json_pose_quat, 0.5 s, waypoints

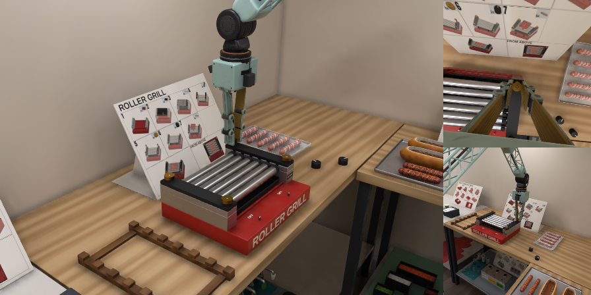R 913 5 144, 0 0 -100, -3 -100 0, 25. Base. Camera 195 1043 688, 54 -73 -42, -80 -60 1
{"arm": {"position": [0.913, 0.005, 0.144], "rotation": [0.000, -1.000, 0.013, 0.000], "gripper": 0.025}, "base": [0.000, 0.000, 0.000]}

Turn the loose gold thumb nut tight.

{"arm": {"rotation": [0.000, -0.908, 0.418, 0.000], "gripper": 0.000}}
